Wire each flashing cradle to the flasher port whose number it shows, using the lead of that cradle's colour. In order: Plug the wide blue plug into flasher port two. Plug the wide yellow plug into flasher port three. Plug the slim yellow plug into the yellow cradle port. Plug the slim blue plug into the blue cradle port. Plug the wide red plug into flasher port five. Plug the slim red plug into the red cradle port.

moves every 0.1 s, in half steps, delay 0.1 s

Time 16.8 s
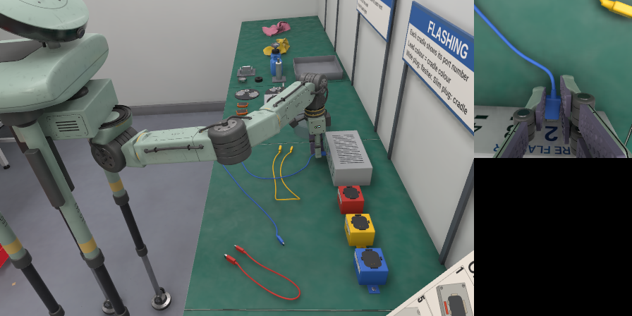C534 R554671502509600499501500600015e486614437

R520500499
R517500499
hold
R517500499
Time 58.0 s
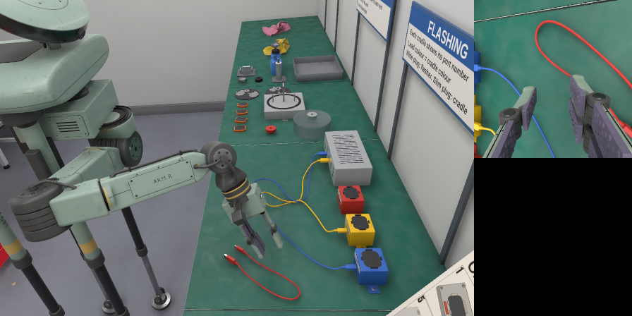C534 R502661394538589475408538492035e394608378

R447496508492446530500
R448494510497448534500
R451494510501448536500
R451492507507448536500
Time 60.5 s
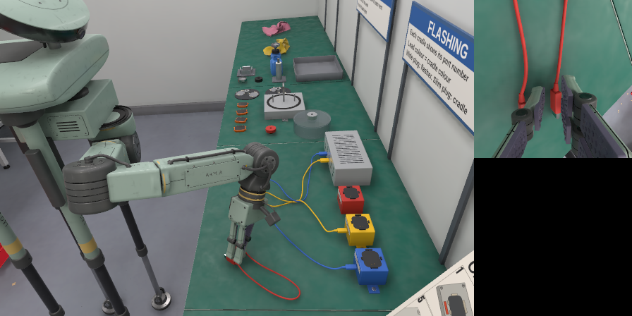C534 R486673398472590468441457431017e422600383

R500508500
R499508498
hold
R496504495
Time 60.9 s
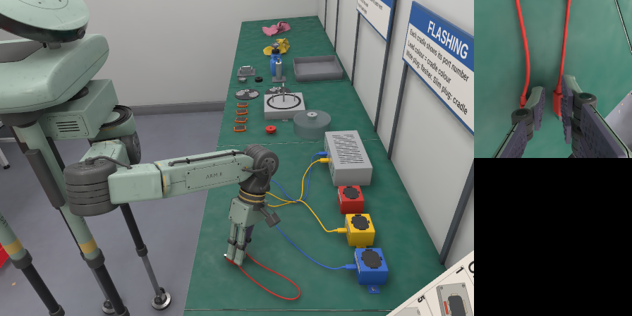C534 R486673399472590468441457431017e422600383

R489504491500496500500
R486506486505494496500
R484510484514492488500
R486510486523492484500e426518484
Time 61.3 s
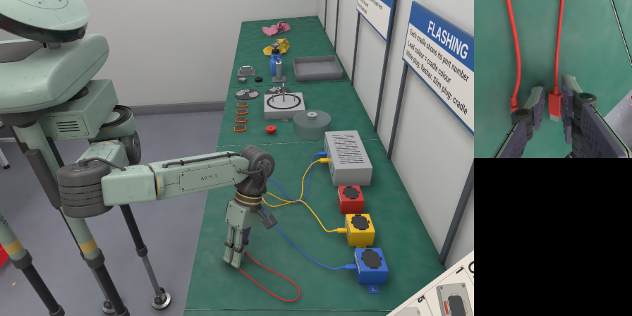C534 R484674396476592470442461428018e416601381

R486508486527494480500e416524484
R488502486529496478500
R490502488532498476500
R492502491530500477500
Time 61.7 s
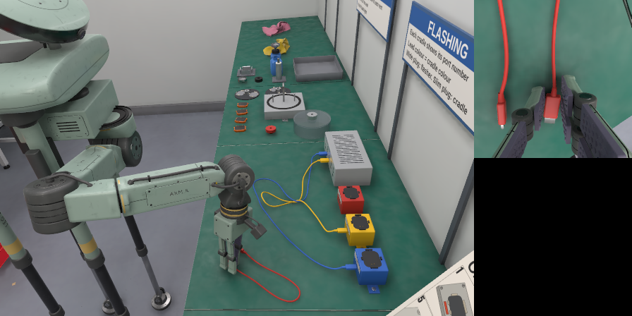C534 R481675393492599489441487420017e399608378

R495502494521500485500
R497502497509500492496
R499504498503500497500
R500504500502500499495
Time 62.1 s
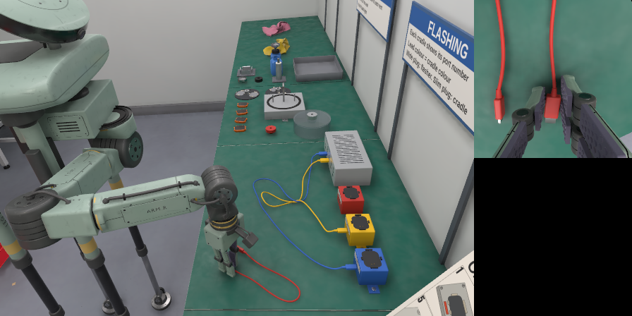C534 R480675392500600500440499420016e392614377

R500504500
R500504500
hold
hold
R500502500498500501490
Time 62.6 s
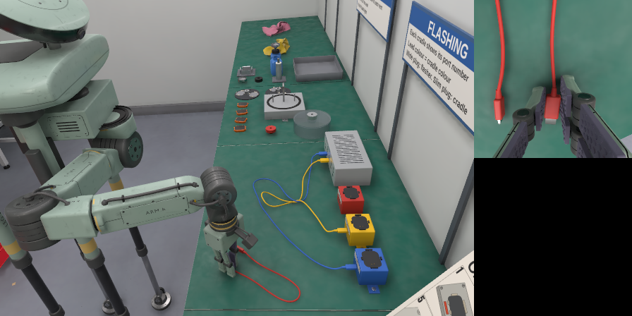C534 R481676392500600500440500420016e391614377

R500498500
R500492500
R500484500
R500476500e498482504
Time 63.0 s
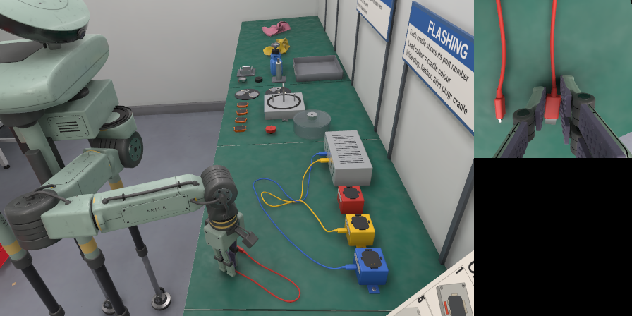C534 R481674392500600500440499420015e392613377

R500470500e498480504
R504474507499506496500e495484504
R511482517497514490500
R520482530494524484500
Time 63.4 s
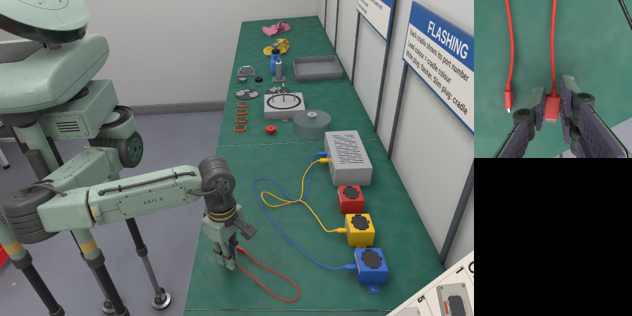C534 R481669394503600498437501423015e391610378

R528476542492536475500
R535472554491544468500e494474508
R540474563493550464500
R544478568499552462500
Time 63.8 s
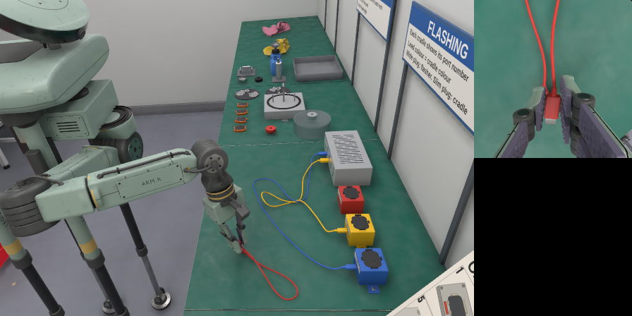C534 R489663405522597488417512445015e391605380

R545486566506550464500
R547492568513550466500e537490500
R548496567518552469500e547490500
R547498565525554474500e560498500
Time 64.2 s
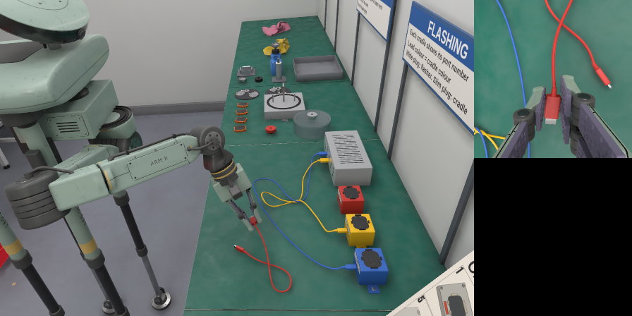C534 R498661419540590483409537480015e398602380

R548500567530556477500e570504499
R550502565534558482500e577506501
R550500565537560485500e582506507
R548500564538560489500e583506512
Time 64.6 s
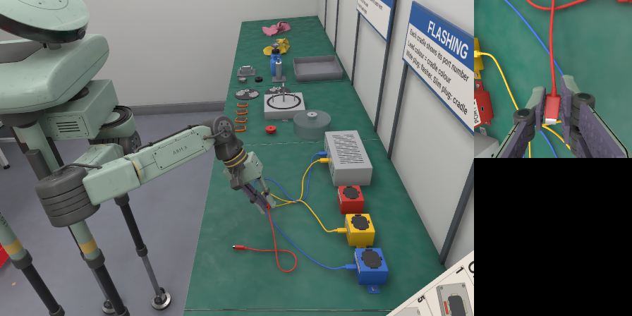C534 R509661433546588486417548527015e414603380

R550500565538560492500e587506516
R552500566537558498500e592506522
R551500564535554502500e587502529
R551500564533552509500e590504536
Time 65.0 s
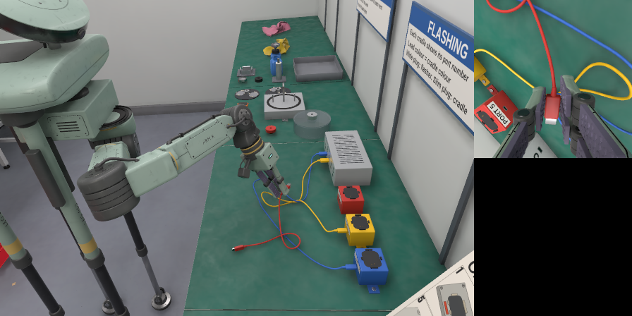C534 R520661447543590491439536570015e433604385

R552500566530552517500e597506544
R554504564526552522500e603506557
R554506564523552528500e601504567
R554510562519550531500e600508576
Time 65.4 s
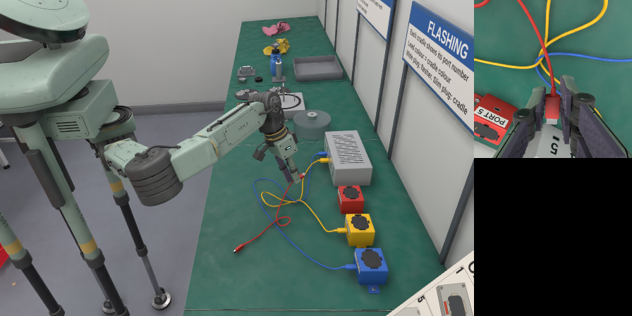C534 R531662461524597496467512594015e455605397

R554512559514548532500e594512581
R550520547509540526500e576516572
R547524534507532520500e559520561
R542526519505520512500
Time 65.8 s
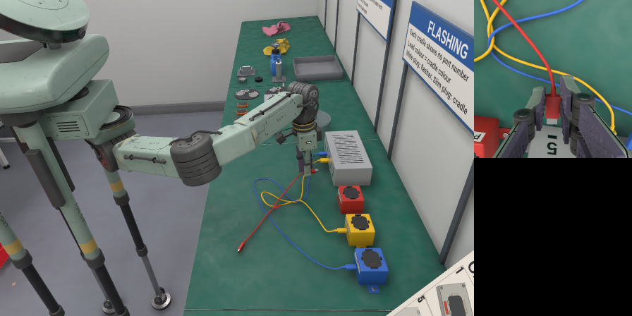C534 R542666471503600500495501600015e472608412

R533526509502510506500
R523520502500504500500
R514512498
R507506499
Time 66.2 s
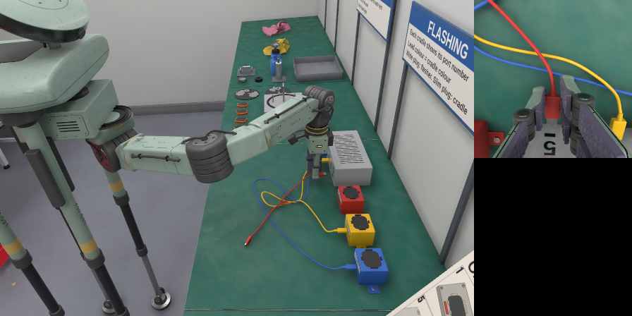C534 R547670472500600500501500600015e476611416

hold
R500500500
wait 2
R504500499500502500500
R510500499498504501500
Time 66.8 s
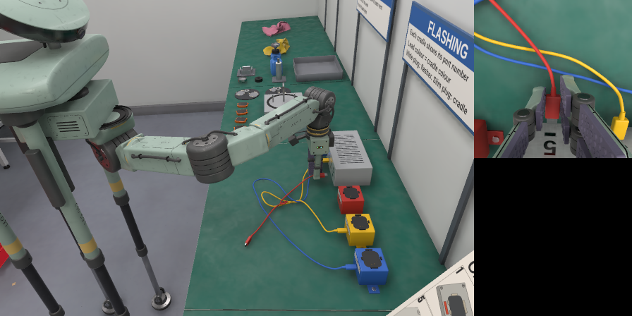C534 R548671472500600500501500600015e476612417

R513500500
R513500500500502500500
R510500499
R510500499
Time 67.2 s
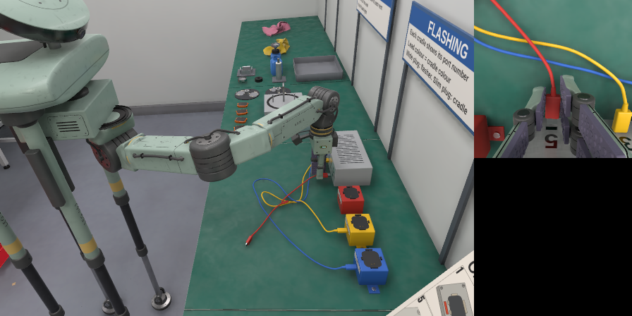C534 R550671472500600500503500600015e477612419

R510500499
R510500499
R510500499
R512500498
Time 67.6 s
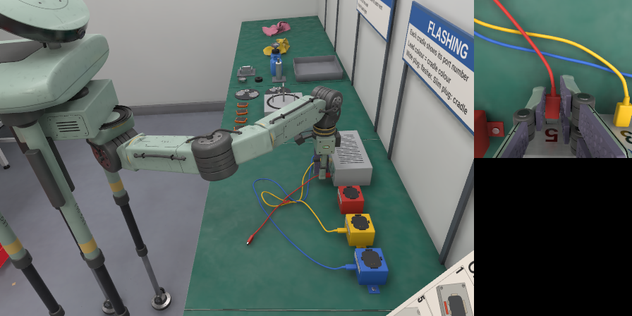C534 R552671472499600500503500600015e478613420

R513500500
R514500498
R517500499
R517500499
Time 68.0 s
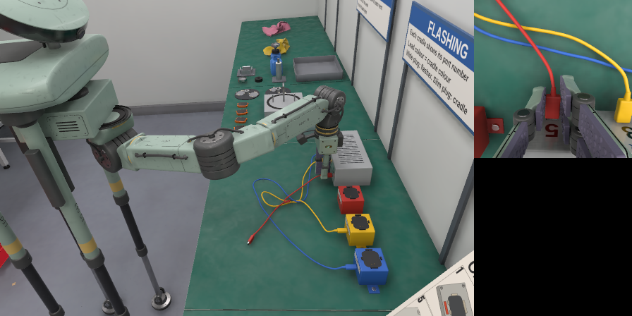C534 R554671472498600500502500600015e479613422

R517500499
hold
hold
R510500499
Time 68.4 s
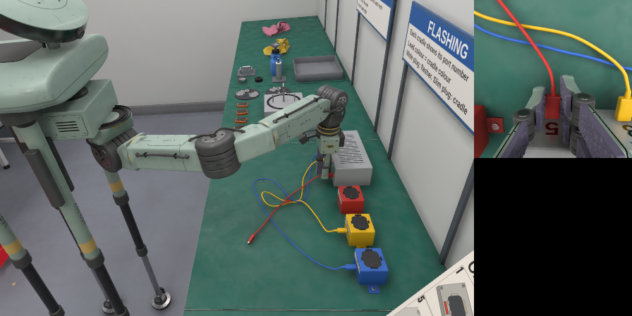C534 R554670472497600500503500600015e480614423

R503500500e494490492
R498500501
R496500501
hold
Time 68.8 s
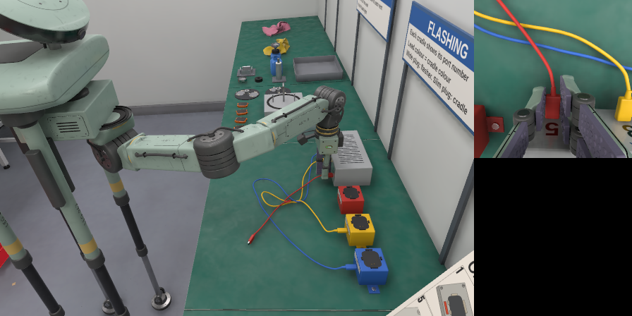C534 R554671472500600500503500600015e479612421

hold
R500500500500500500500
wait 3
R498500501500500500510
hold
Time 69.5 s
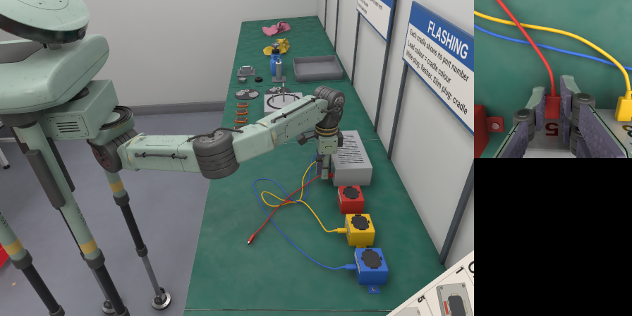C534 R554671472500600500503500600015e479612421

hold
hold
hold
R499494498
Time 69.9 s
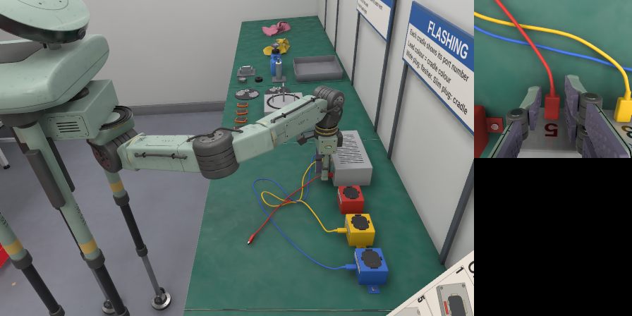C534 R553671472500600500503500600025e479612421

R494486500
R490476501
R484470500
R483474496500504497500
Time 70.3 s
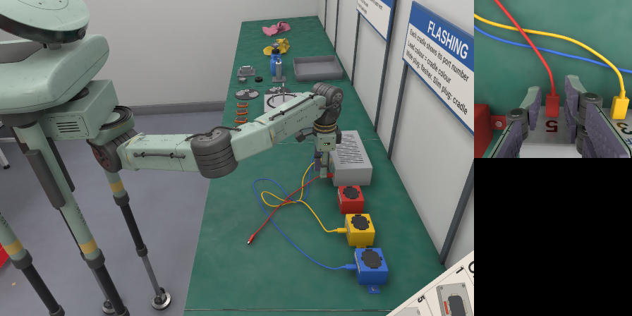C534 R551666472500600500503500600025e477610420

R483484489502512490500
R475490477505522481500
R463488466507532474510e431474424
R451486455507542465500e411472413
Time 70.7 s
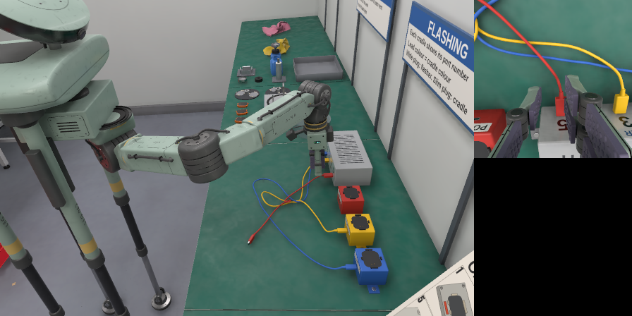C534 R546663467514599502517496598026e468607409

R441486448511548460500e393474410
R435490445512552461500
R433494442514552467500
R434498443516554476500
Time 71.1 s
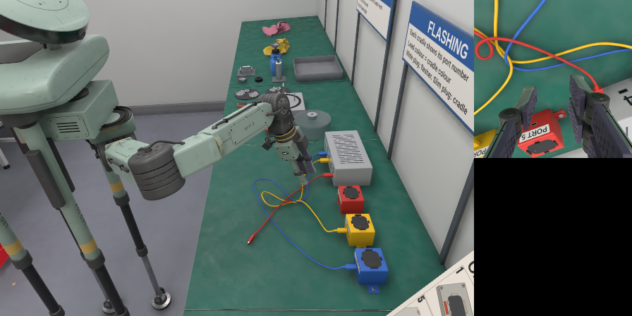C534 R533661456541591499548479585035e445602391

R433502439519556482500e405498455
R435502437519558489500e412498464
R436500436522562495500e419500472
R437500438524564501500e428502479
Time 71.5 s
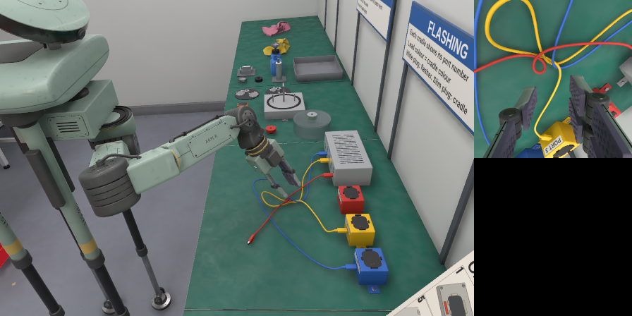C534 R519661442548587492576463554035e426602383

R436498436525568508500e432496484
R439496436526568515500e447492492
R443494438524566522500
R446492438524566529500
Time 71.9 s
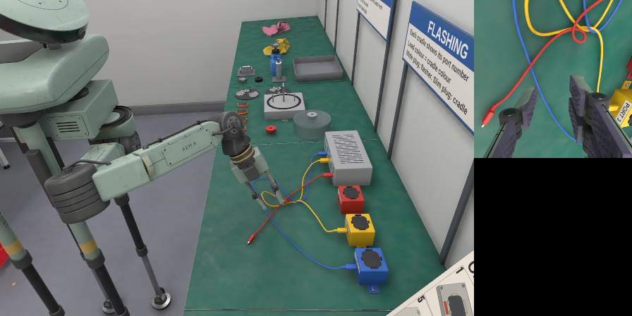C534 R506660429535593488594465504035e413601381

R451492442524562535500
R458492449525554536500e494488505
R464494457523544533500
R475494467516532526500
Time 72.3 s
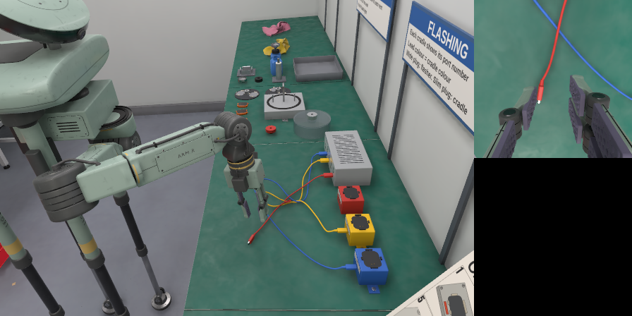C534 R496658418508600496592491462035e410600381

R484496477510522518500
R491500489505512509500
R497500497
hold
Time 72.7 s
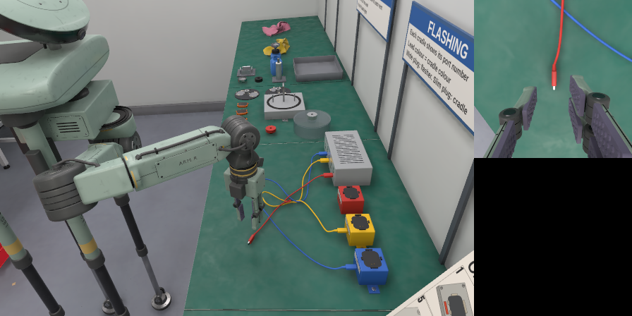C534 R494658415500600501588500452035e410600381

hold
R498514504494500490479
R496530508486500477500
R495544512479500465500
R496552517474500457500
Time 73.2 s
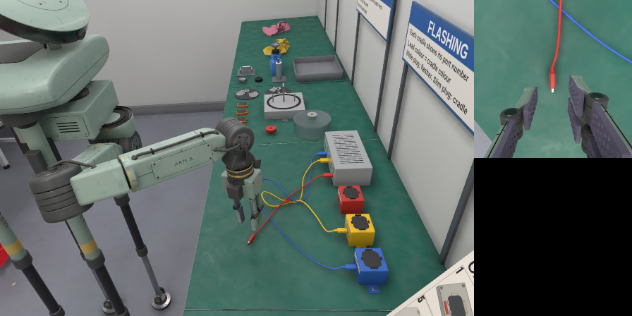C534 R493662416511599494587487452027e404601380

R496548517479498460500
R496536514484498469500e470528492
R498526510492500484500e490536488
R498518504498500494500e501534492
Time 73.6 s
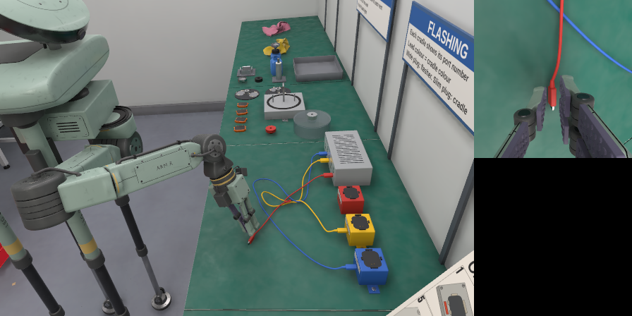C534 R492671419536591480580459457014e398606378

R500512500e499524493
R500508500
R500508500
R500508500
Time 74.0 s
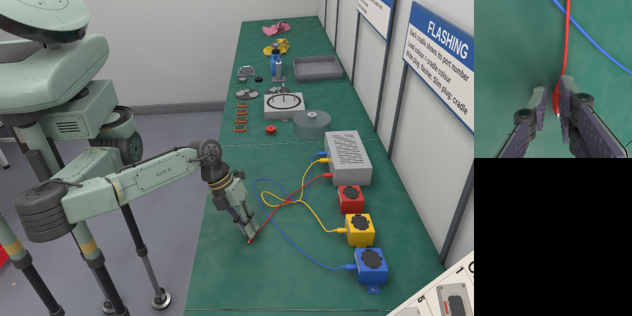C534 R492674419537591480580458457014e398610378

R502504499
R503504497
R508504494501498502500
R512504493503496503500
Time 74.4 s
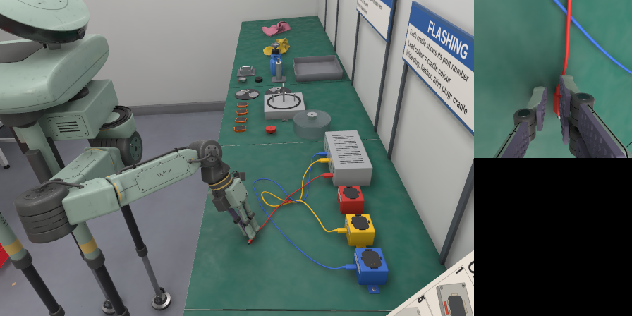C534 R493674419537590480580457457014e398610377

R515506490506492513500
R515508490512492527500
R515506490516494531500
R514502491514496530500e547494503
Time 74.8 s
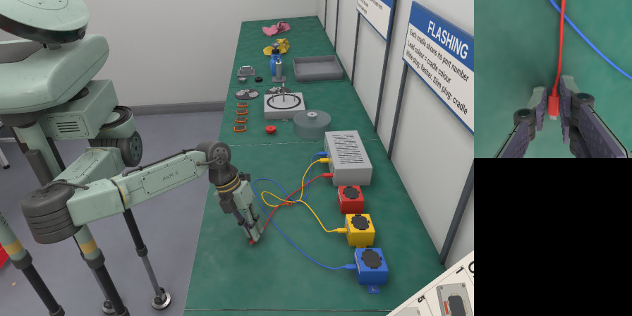C534 R496675417527595487586470459014e404610377

R515500493516496531500e554494505
R512502495515498534500
R509502498512500527500
R504502499506500516496
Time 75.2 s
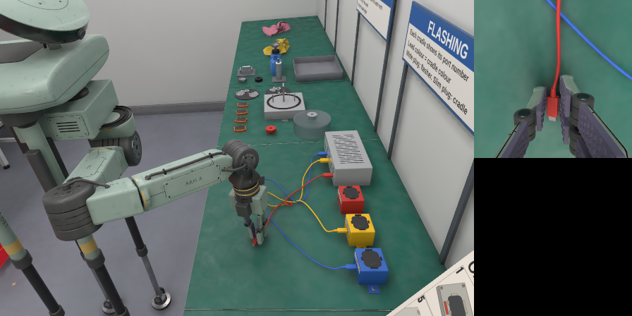C534 R499675416504600498591496459014e415610378

R502502499502500506495
R502502499500500500495
hold
hold
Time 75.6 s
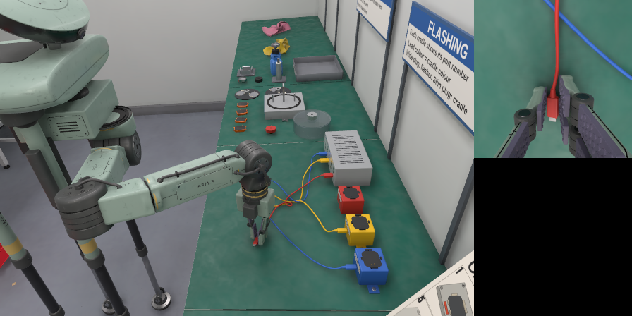C534 R499675416500600500591500459013e417610379

R500504500
hold
R500504500
hold
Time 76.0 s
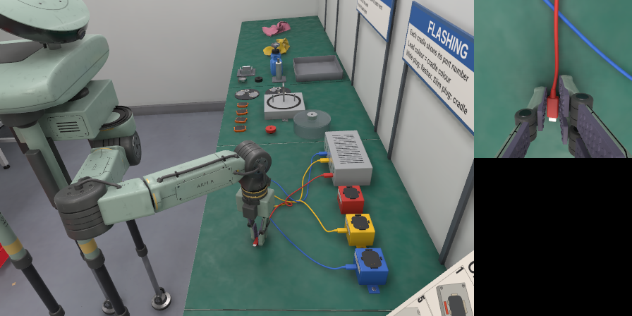C534 R499676416500600500591500459012e417610378

hold
hold
R500502500501500502510
R500502500501500502509
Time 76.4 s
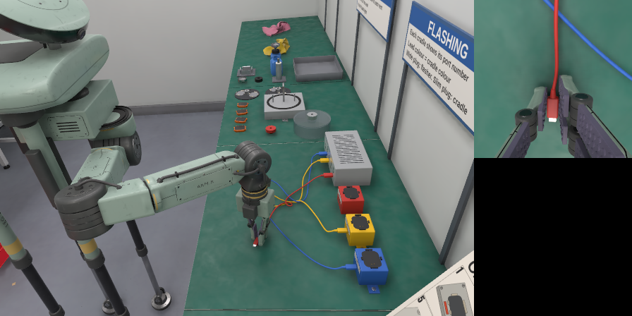C534 R499676416500600500591500459012e417611378

R500500500500500500500
R502502499
R502498499
R501492502
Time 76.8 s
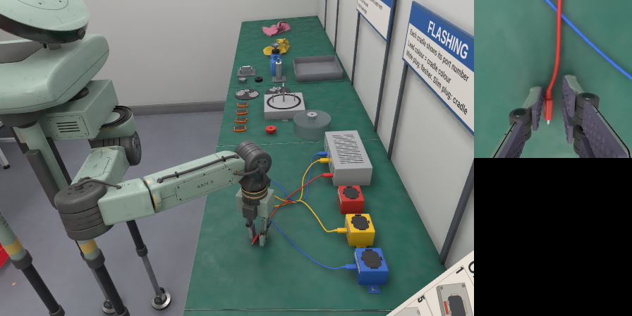C534 R499676416500600500591500459021e417611378

R502482506
R505470512
R505470509
R501476502500502500500
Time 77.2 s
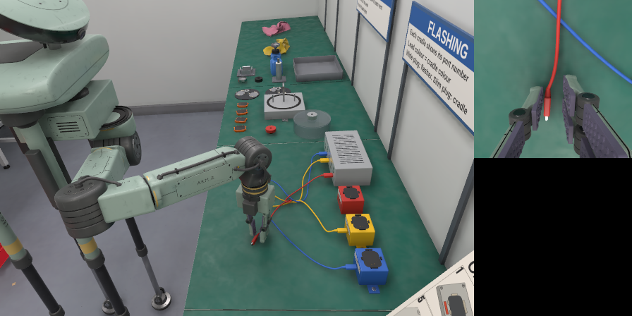C534 R500671417500600500591500459021e418608379

R495478494500504500500
R491468486500506500500e484480503
R487460482500506500514e480476504
R487458482500506500500e480478504
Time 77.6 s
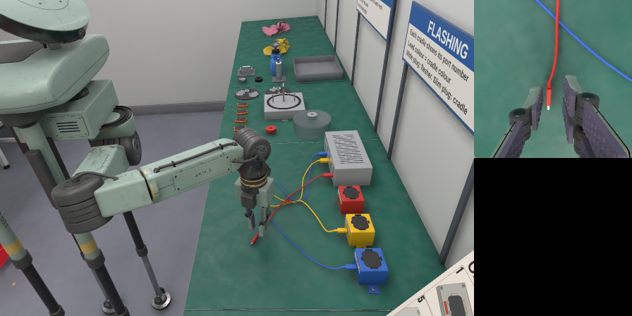C534 R499665415500600500590500456021e415605380

R489466483500506500500
R494476490
R496486493500502500500
hold
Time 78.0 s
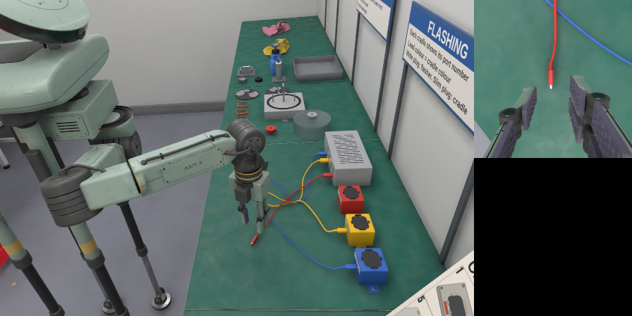C534 R497659412500600500588500453035e412602380

hold
hold
R504514505506500513479
R511528507513500525500
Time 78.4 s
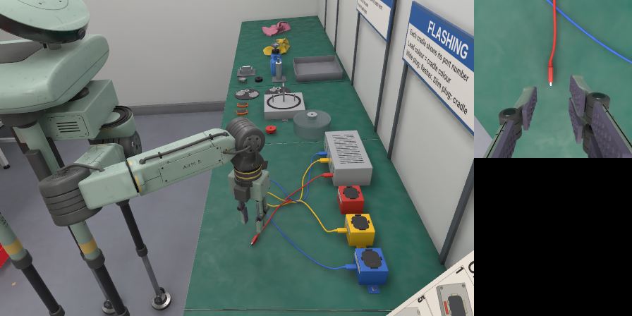C534 R496658412500600500588500453035e414603380

R518544509519498539500
R519552510522498545500
R516550510521498540500e587536516
R512540508516500531500e565518519
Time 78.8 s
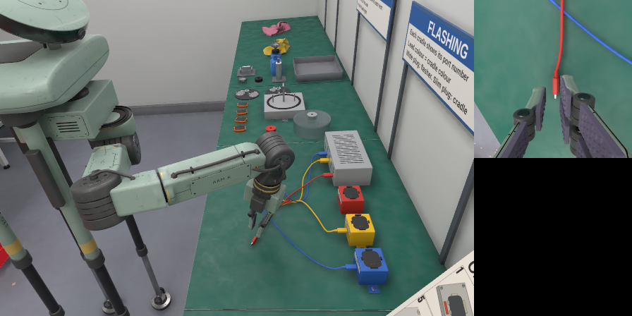C534 R500668414472595514584532456014e432610382

R505524503508500516500e534500513
R503516500e511492507
R500512500e500490503
R500510500e501496502
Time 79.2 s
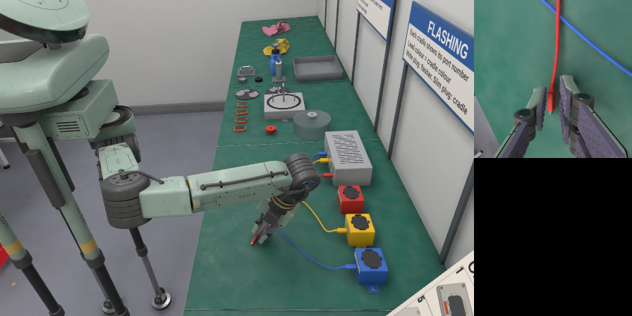C534 R501673415462590520580543458014e436610384

R500508500e499504498
R500506500
R498504501
R496504501
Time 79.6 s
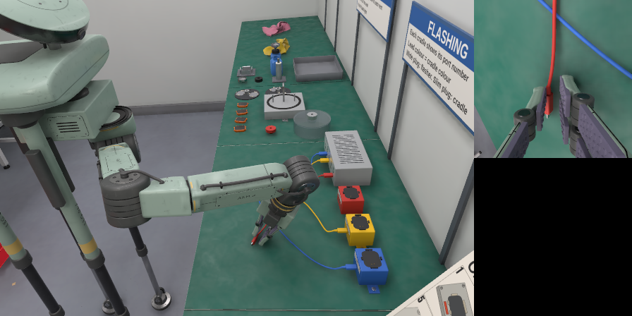C534 R501674415462590519580543458014e436610384

R493504504500504500500
R488504505499510498500
R484506506493514488500
R482506507485516476500
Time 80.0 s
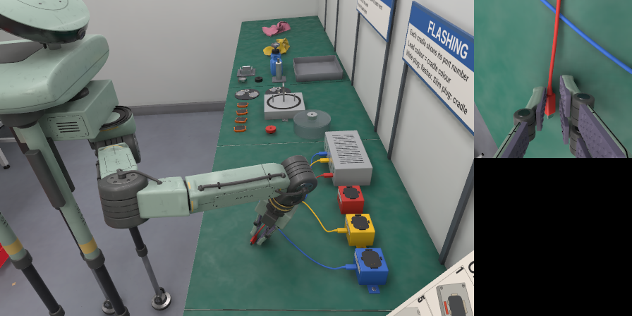C534 R499674416464591520579542454015e432609383

R482504507481514471500e433486483
R482500507481510471500
R485500507480506470500
R490502506479502468500
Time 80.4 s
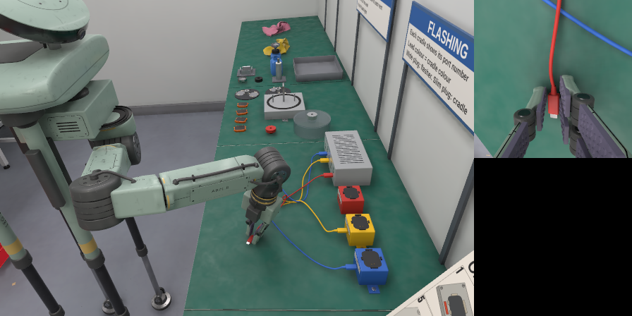C534 R495675417484598510580519444014e419605380

R494502505485500476500
R497502503491500486496
R498504501
hold
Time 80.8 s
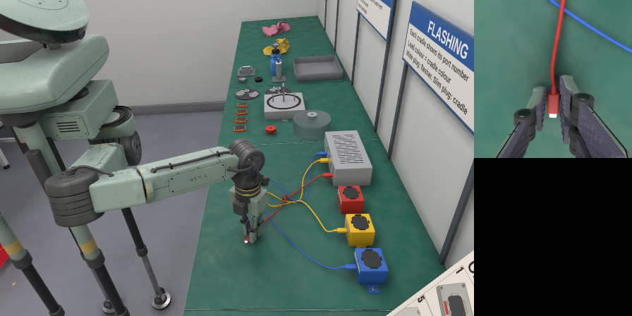C534 R494675418499600500582500442013e413603380

R499502498500500500497
hold
R499502498500500500497
hold
